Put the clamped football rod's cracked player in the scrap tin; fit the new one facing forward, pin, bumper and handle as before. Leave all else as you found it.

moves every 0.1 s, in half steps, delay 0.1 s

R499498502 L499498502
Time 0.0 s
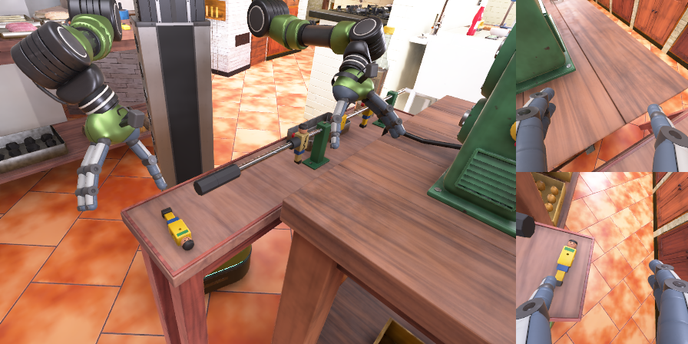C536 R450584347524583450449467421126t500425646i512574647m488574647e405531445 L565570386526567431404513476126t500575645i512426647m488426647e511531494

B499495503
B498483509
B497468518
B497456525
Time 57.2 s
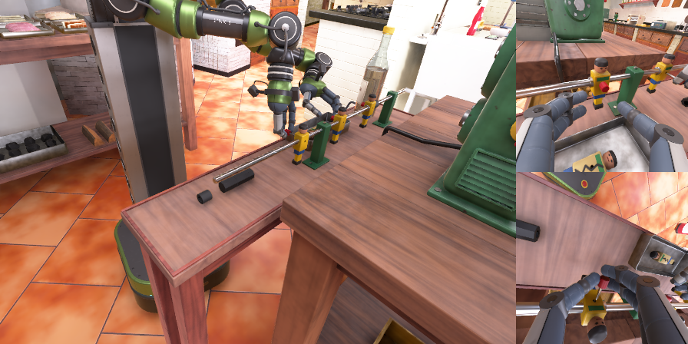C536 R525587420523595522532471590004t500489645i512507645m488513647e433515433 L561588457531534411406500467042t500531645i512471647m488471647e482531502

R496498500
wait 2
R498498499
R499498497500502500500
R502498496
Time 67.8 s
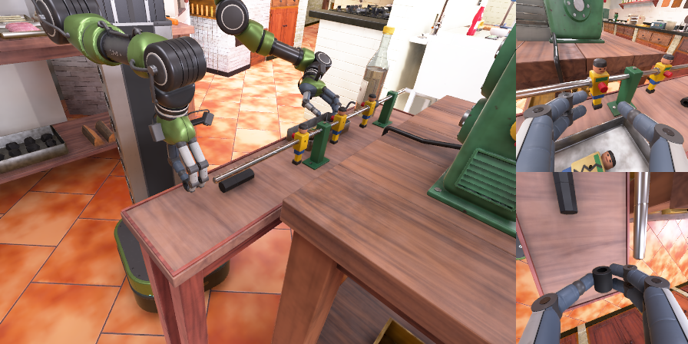C536 R475590363526593474565463434018t500483643i512518646m488518646e405527419 L561588457531534411406500467042t500531645i512471647m488471647e482531502

R539480478492500494500
R525490495
R513496505
R503498506498500499500
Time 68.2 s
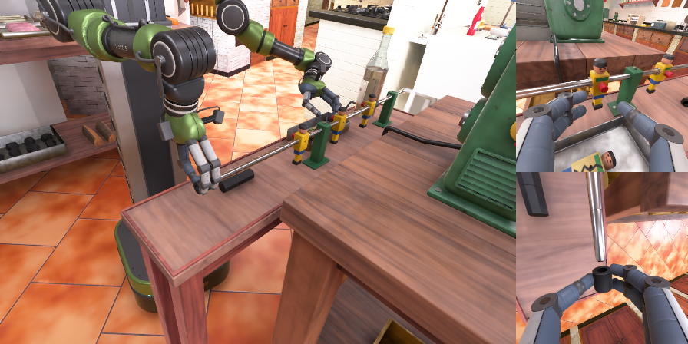C536 R482587359529591470564458435018t500483643i512518646m488518646e408525417 L561588457531535411406500467042t500531645i512471647m488471647e482531502

hold
R497498501
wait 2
R499500502
R500500504
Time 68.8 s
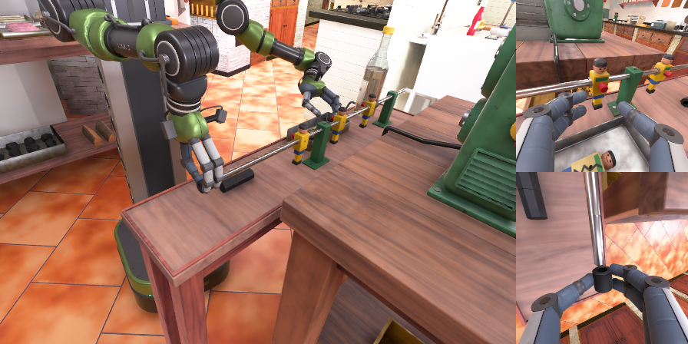C536 R482586359529591470564458436018t500483643i512518646m488518646e408525417 L561588457531534411406500467042t500531645i512471647m488471647e482531502

R501500507t500523490i500478491m500478491
R502500510
R503500511
R506500510
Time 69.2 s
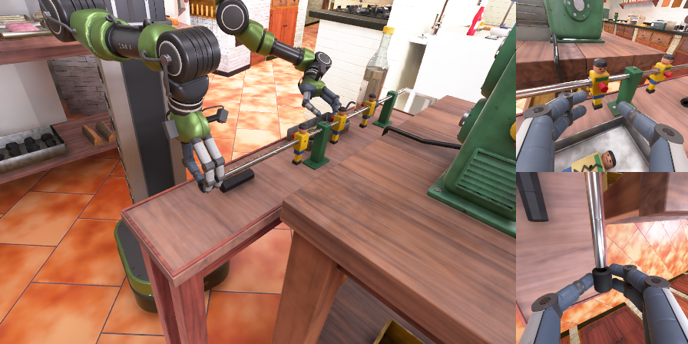C536 R483587361529591470564458435018t500483644i512518646m488518646e408525418 L561588457531534411406500467042t500531645i512471647m488471647e482531502

R506500510
R505498507
R503498506
hold
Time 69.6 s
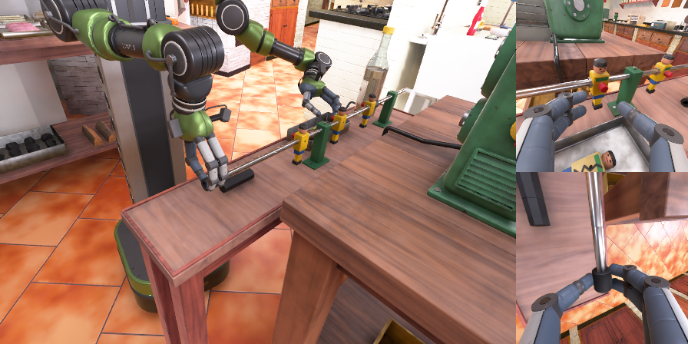C536 R484587362529591470564458436018t500483644i512518646m488518646e409525418 L561588457531534411406500467042t500531645i512471647m488471647e482531502

hold
hold
R503500506
R510500512
R521498525501500498500
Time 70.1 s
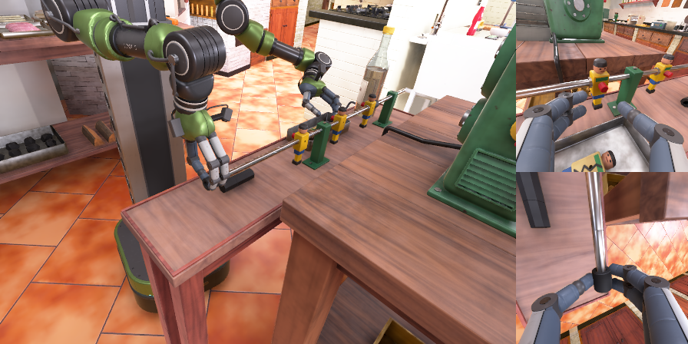C536 R485587363529591470564458435018t500483644i512518646m488518646e409525418 L561588457531534411406500467042t500531645i512471647m488471647e482531502

R531498535
R538498543
R540498544
R533498536
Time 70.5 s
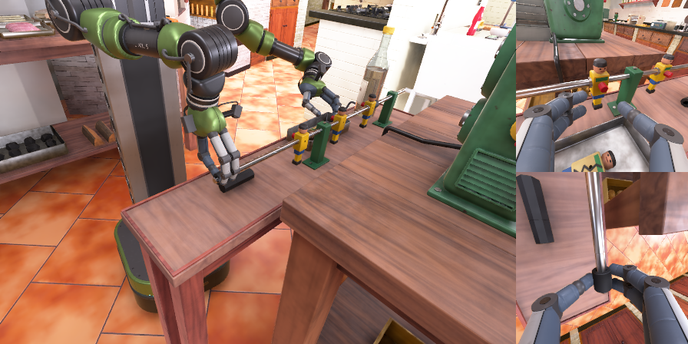C536 R491587369530591470563458435018t500483644i512518646m488518646e412524419 L561588457531534411406500467042t500531645i512471647m488471647e482531502

R523498526
R512500516
hold
hold
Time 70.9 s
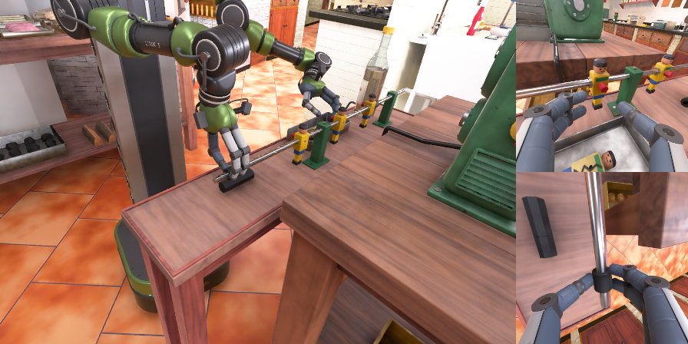C536 R494587371530591470563458435018t500483644i512518646m488518646e413524420 L560587457531535411406500467042t500531645i512471647m488471647e482531502

hold
hold
R498498504t500517493i500483493m500483493
R496498500501500498500t500506498i500494498m500494498
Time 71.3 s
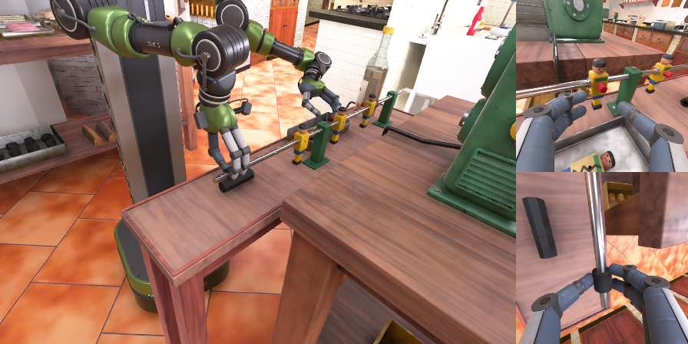C536 R494587372530591470563458435018t500483644i512518646m488518646e413524420 L560588457531535411406500467042t500531645i512471647m488471647e482531502

R495498497t500499500i500501500m500501500
R493498496t500498500i500502500m500502500
R492496494500500500500t500498500i500502500m500502500
R490496493
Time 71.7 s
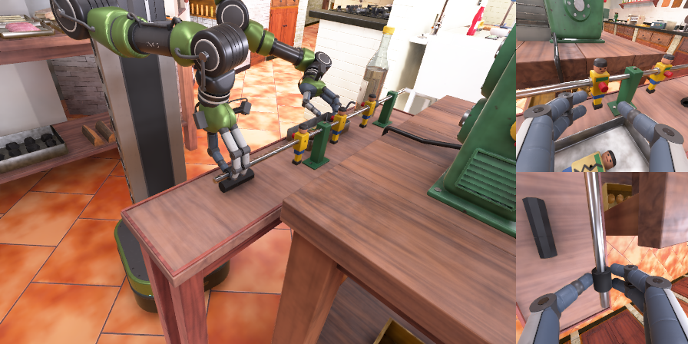C536 R494587371530590470563457435023t500480644i512520646m488520646e413524420 L561588458531534411406500467042t500531645i512471647m488471647e482531502

R490496493
hold
hold
hold
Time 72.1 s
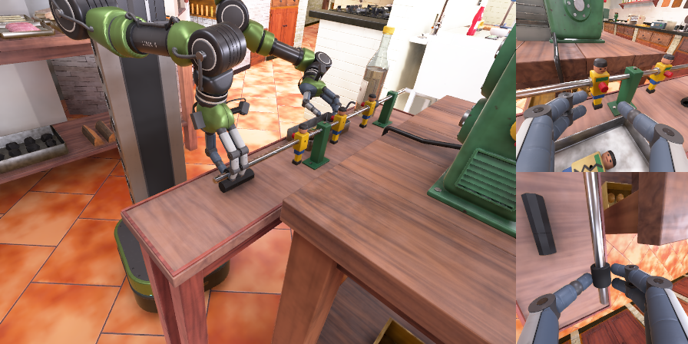C536 R493586370530591470563458435025t500479644i512521646m488521646e413524419 L561588457531534411406500467042t500531645i512471647m488471647e482531502

Rt500501499
hold
Rt500506501i500496500m500496500
Rt500497501
Rt500496501m500496500
Ri500501500m500496500
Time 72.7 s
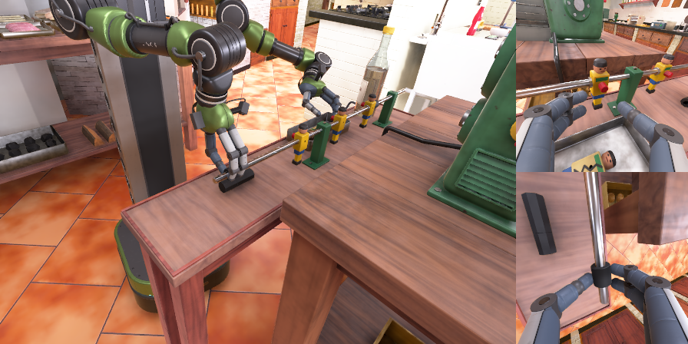C536 R493586370530591470563458435022t500479645i512519647m488518646e413524419 L561588457531534411406500467042t500531645i512471647m488471647e482531502

R497500501m500495500
Rt500505499i500496499m500497499
Rt500516495i500487496m500489496
Rt500525489i500480492m500482492
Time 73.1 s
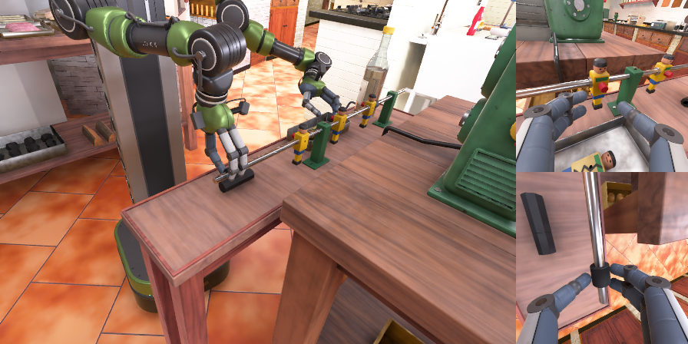C536 R493586370530591470563457435021t500478645i512518646m488516647e413524419 L561588457531534411406500467042t500531645i512471647m488471647e482531502

Rt500519492i500484494m500485493
Rt500516493m500486494
R501498503t500518492i500482493m500485494
R503498506t500521491i500480492m500484493
R510498515t500522490i500479491m500483493
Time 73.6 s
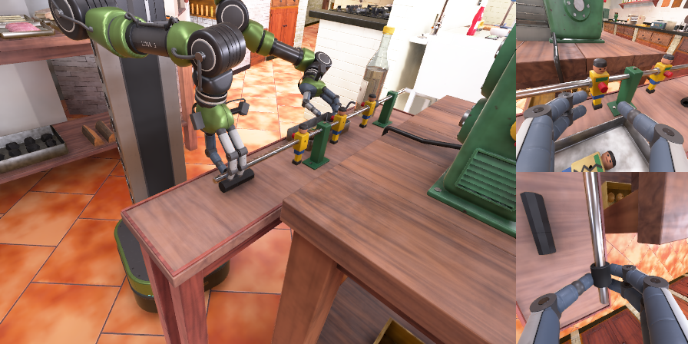C536 R493587370530591470563458435016t500482643i512517646m488514645e413524419 L561588457531534411406500467042t500531645i512471647m488471647e482531502

R522498523499498502500t500523489i500478490m500482492
R535498537
R551498552
R567496570t500523489i500479491
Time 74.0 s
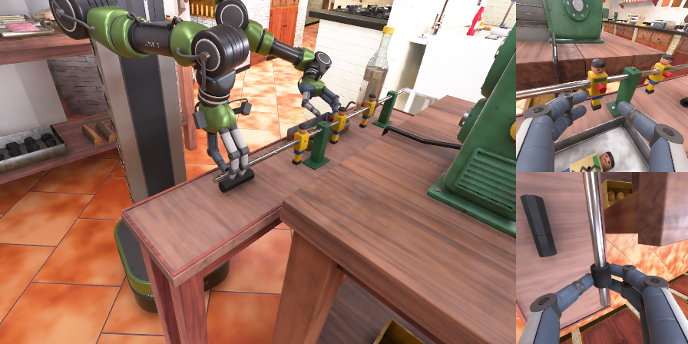C536 R495587372529591469563458434016t500482643i512517646m488513645e415523420 L560587457531535411406500467042t500531645i512471647m488471647e482531502

R579496581
R585496586
R589496588
R588496590
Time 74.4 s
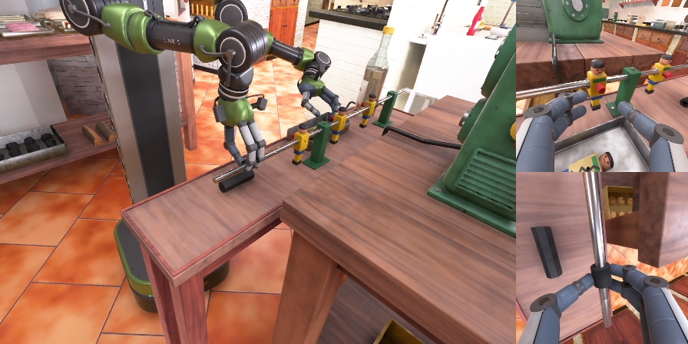C536 R505587382528591469563458434016t500483643i512517646m488514645e422520422 L560587457531535411406500467042t500531645i512471647m488471647e482531502

R587496587
R585496586
R585496584
R578496578
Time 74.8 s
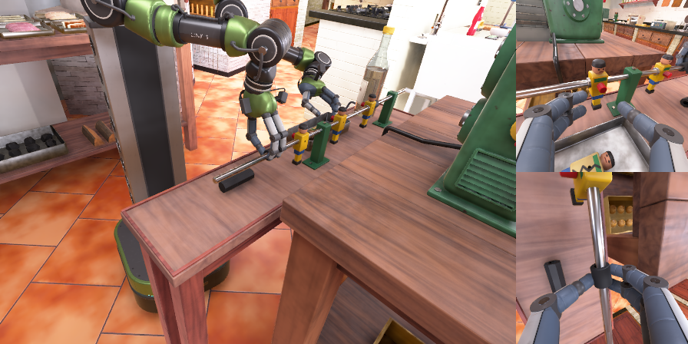C536 R517587394528591469563458435016t500483643i512517646m488514645e432515424 L560587457531535411406500467042t500531645i512471647m488471647e482531502

R571496572
R560496562
R548496550
R538496539
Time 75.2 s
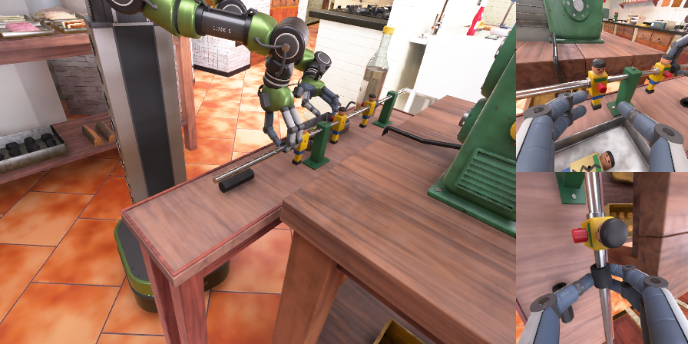C536 R526587403528591469563458435016t500483643i512517646m488514645e440509426 L560587457531535411406500467042t500531645i512471647m488471647e482531502

R530496529
R526496528
hold
hold
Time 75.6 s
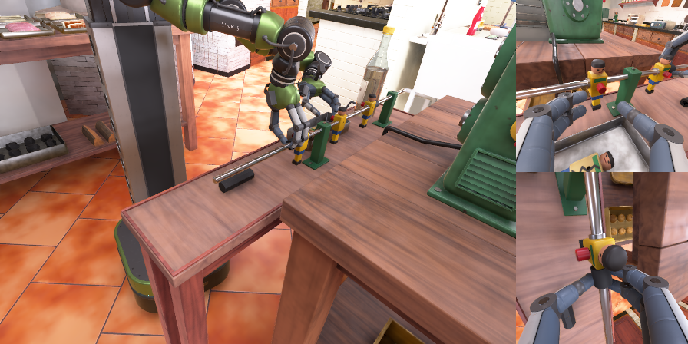C536 R528587405528591469563458434016t500483643i512517646m488514645e442507427 L560587457531535411406500467042t500531645i512471647m488471647e482531502

hold
hold
hold
R507498508500498500500t500517493i500483494m500486494
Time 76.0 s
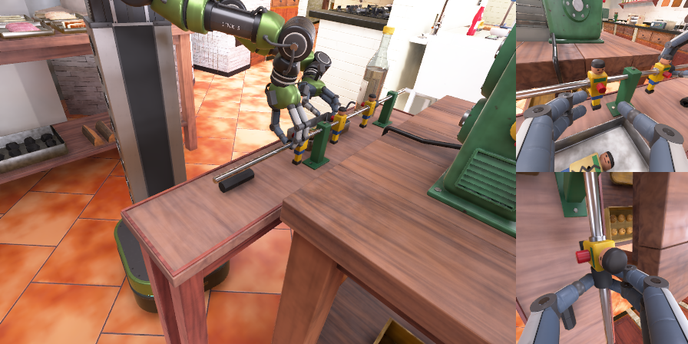C536 R529587405528591469563458434016t500483643i512517646m488514645e442507427 L560587457531535411406500467042t500531645i512471647m488471647e482531502

R499498502500500500500t500506498i500494498m500495498
R497500501t500499500i500501500m500501500
R497498501t500498500i500502500m500502500
R496494503498498499500t500497500i500503500m500502500
R491486504t500497500i500503500m500502499
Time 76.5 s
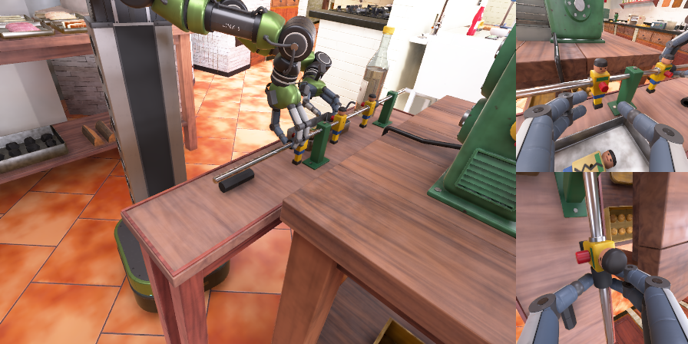C536 R529587405528591469563458434021t500480643i512520646m488517646e441508427 L561588458531534411406500467042t500531645i512471647m488471647e482531502

R485474508496498495500t500497500
R475464509495498493500t500499500
R461468509496496491500t500501500i500502500m500501500
R448480508498496492500t500499501i500503500m500505501
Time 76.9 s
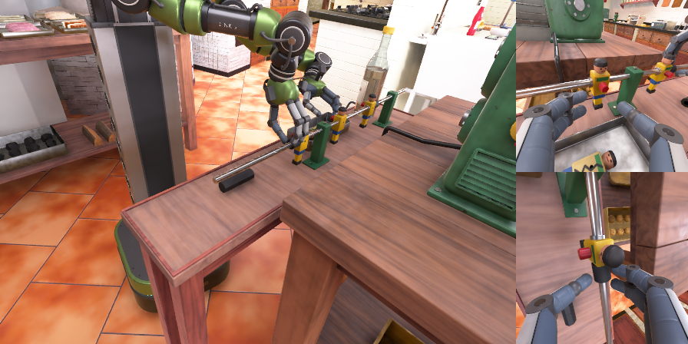C536 R527583406530590467562456436026t500478643i512522646m488519645e434514429 L561588457531534411406500467042t500531645i512471647m488471647e482532502

R434502508500494491500t500497502m500505501
R424522507502494492500m500505501
R420538498504496497500t500497501
R422548490506498501500
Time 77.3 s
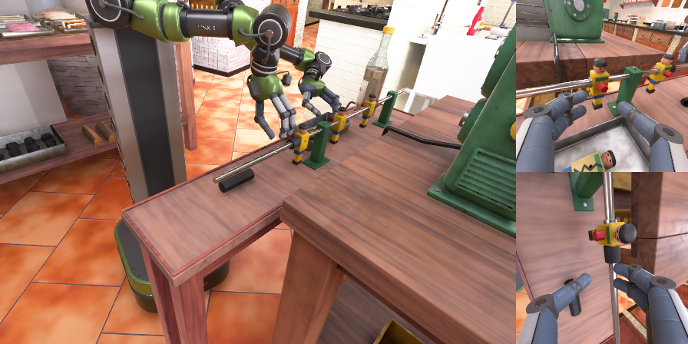C536 R516583408536588469562453437032t500475645i512525646m488524646e421522431 L561588457531534411406500467042t500531645i512471647m488471647e482531502

R425554478508500506500
R428558469510502507500
R431558463510504510500
R437554462510504510500
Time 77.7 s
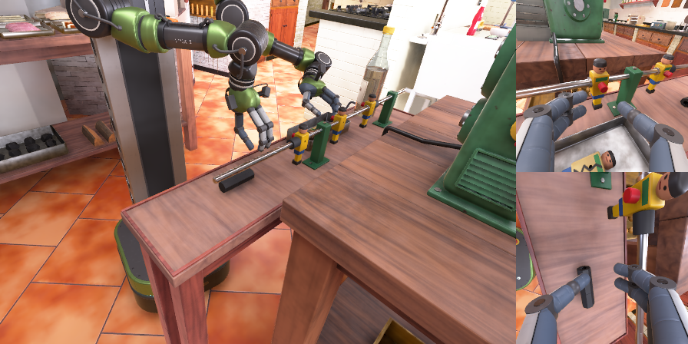C536 R504593404533590473563457435034t500474645i512525646m488525646e413526429 L561588457531534411406500467042t500531645i512471647m488471647e482531502

R448544470509504509500
R461530479505504507500
R477516488
hold
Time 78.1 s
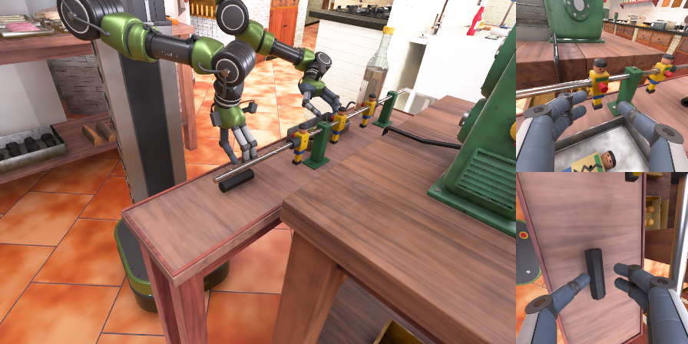C536 R496600399528593476564464432034t500474645i512525646m488525646e411526428 L561588457531534411406500467042t500531645i512471647m488471647e482531502

R494502499502500501500
hold
hold
hold
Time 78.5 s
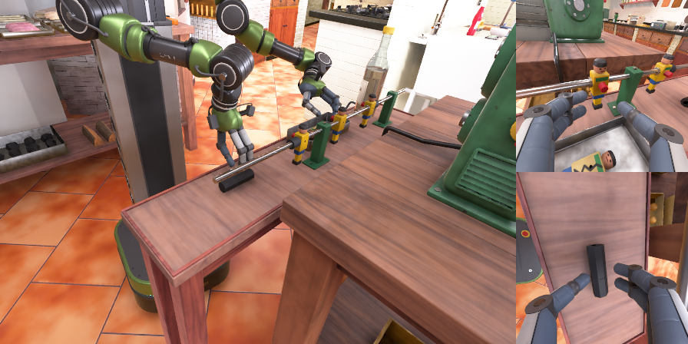C536 R495600399527594477564465432034t500474645i512525646m488525646e411526428 L561588457531534411406500467042t500531645i512471647m488471647e482531502

R498502499502500501500t500495500i500505500m500505500
R501506498503500504500
R502516496507500508500
R505522496510500515500
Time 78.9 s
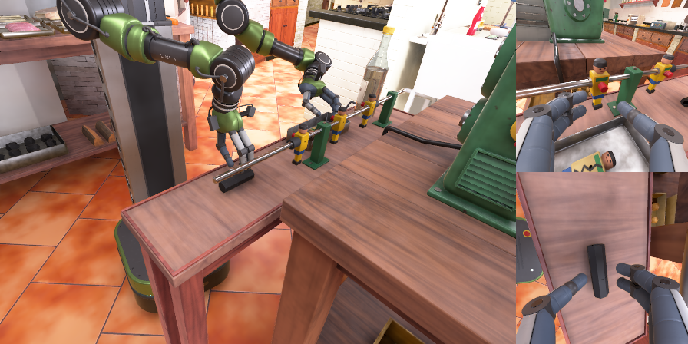C536 R496602399525594479565467431042t500470645i512529646m488529646e413525427 L561588457531534411406500467042t500531645i512471647m488471647e482531502

R505528496513500518500
R506530494515500519500
R506532494515500519500
R505530496516500517500
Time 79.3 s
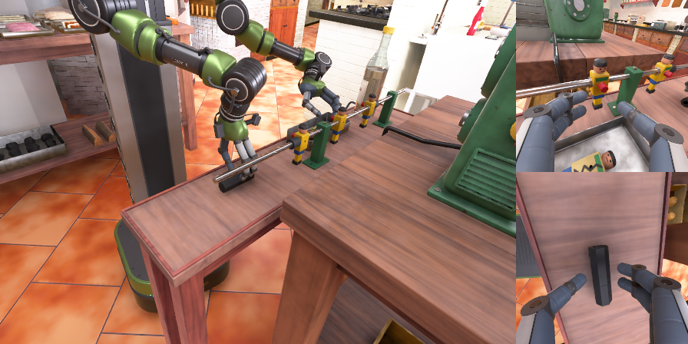C536 R497607398515598486567480429043t500469645i512530646m488530646e424519422 L561588457531535411406500467042t500531645i512471647m488471647e482531502

R502522496512500516500
R499514497508500511500
hold
R497502501
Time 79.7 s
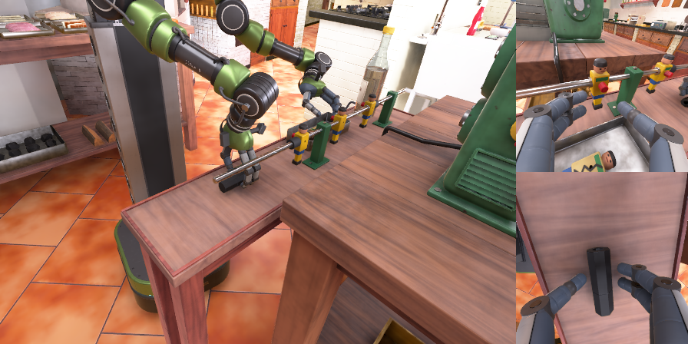C536 R497610397508599492569489428043t500469645i512530646m488530646e434512417 L561588457531535411406500467042t500531645i512471647m488471647e482531502

hold
hold
hold
hold
Rt500508500i500492500m500492500
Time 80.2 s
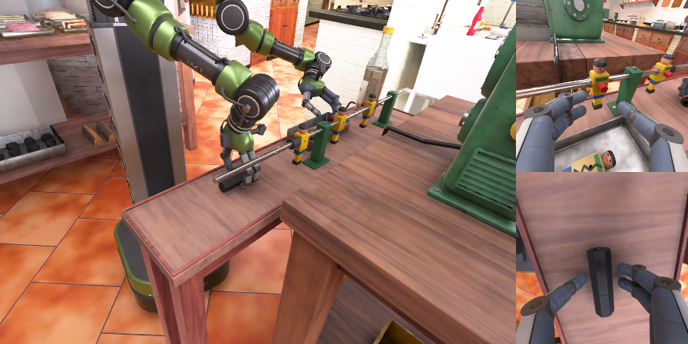C536 R497611397507599492569489428043t500469645i512530646m488530646e434512417 L561588457531534411406500467042t500531645i512471647m488471647e482531502

Rt500511500i500488500m500488500
Rt500511500i500488500m500488500
Rt500502500i500498500m500498500
Rt500511496i500493497m500493497
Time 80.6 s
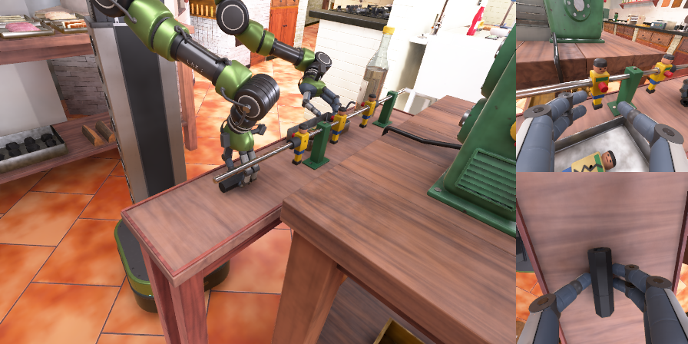C536 R497611397507599492569489428027t500477646i512521647m488521647e434512417 L561588457531534411406500467042t500531645i512471647m488471647e482531502

Rt500521491i500485494m500485494
Rt500527487i500480492m500479492
Rt500525488i500480492m500480492
R497494501499500497500i500479492m500478492
R495486502497500494500
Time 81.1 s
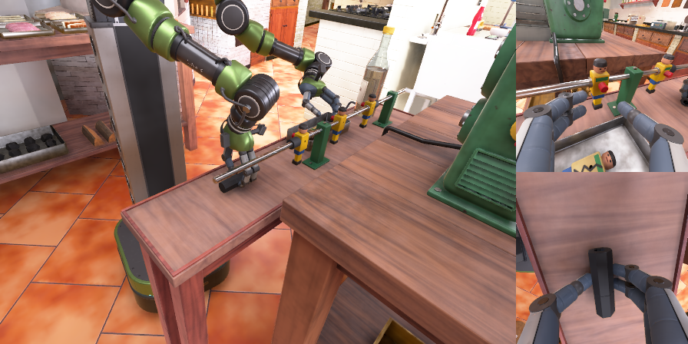C536 R497611397507599492569489428023t500480644i512520646m488520646e434512417 L561588457531534411406500467042t500531645i512471647m488471647e482531502

R488474501491500486500
R480458496484500478500
R464450483481500476500
R446450460482500479500
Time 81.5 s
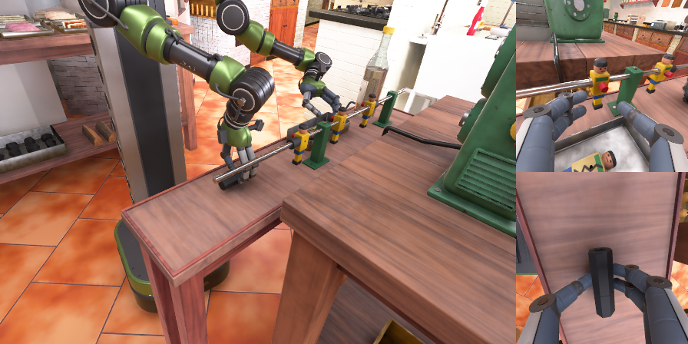C536 R496606397515598487568480429023t500480644i512520646m488520646e420522423 L561588457531534411406500467042t500531645i512471647m488471647e482532502

R435456438484500483500
R429464421487500486500
R424468412488500489500
R421470410489500492500
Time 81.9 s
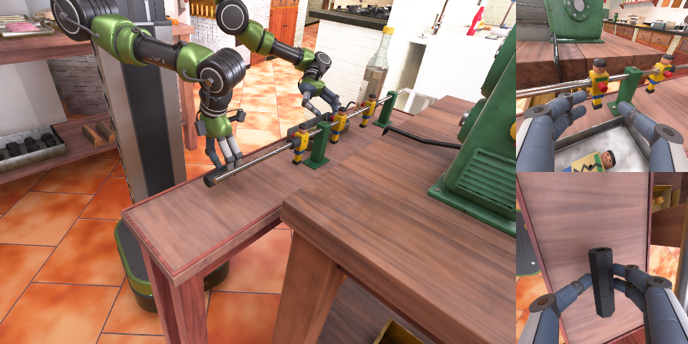C536 R486599387525594478565467431023t500480644i512520646m488520646e406527425 L560587457531534411406500467042t500531645i512471647m488471647e482531502

R421470410488500493500
R421470410488500493500
R427470411489500492500
R440470413489500492500
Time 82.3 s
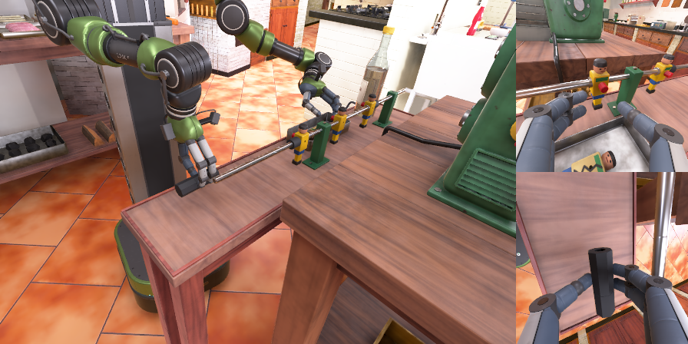C536 R473594371529592472563460434023t500480644i512520646m488520646e397530425 L561588457531534411406500467042t500531645i512471647m488471647e482531502

R471468419489500492500
R506466426489500494500
R535468439489500494500
R548472460
